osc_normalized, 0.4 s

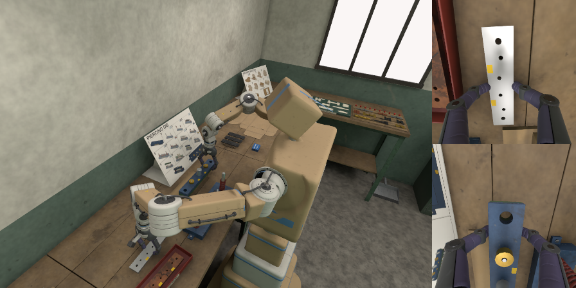R 450 -118 56, 0 -1 -100, -100 -6 0, 42, tips 0 -28 145, 0 31 146. L 392 429 14, 0 0 -100, 100 7 0, 37, tips 0 22 145, 0 -31 145. Base. Camera -93 849 938, 39 -74 -55, -86 -50 7

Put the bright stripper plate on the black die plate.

[0.001, 0.001, 0.000, 0.000, 0.000, 0.000, 0.56, 0.000, 0.000, 0.000, 0.000, 0.000, 0.000, 0.001, -0.002, 0.165, 0.000, 0.000, 0.000, 0.66, 0.000, -0.013, -0.001, 0.000, 0.009, -0.007, 0.000, 0.000, 0.000]
